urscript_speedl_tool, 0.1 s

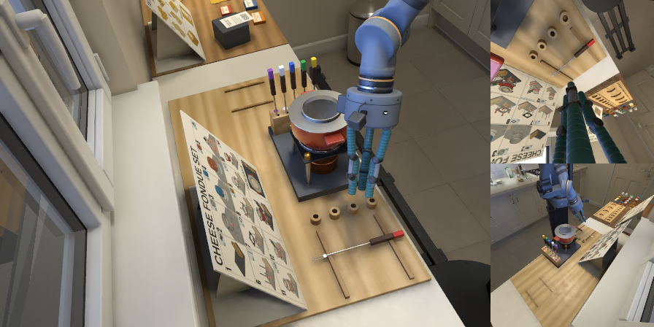R 150 675 531, -14 89 -44, 96 22 14, 23. Base. Camera 1662, -10 73 68, 99 13 0

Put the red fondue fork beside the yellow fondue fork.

speedl(in_tool([-0.030, 0.009, 0.139, -0.21, 0.38, -0.57]), a=5)
rq_move(210)
set_base([0.000, 0.000, 0.00])
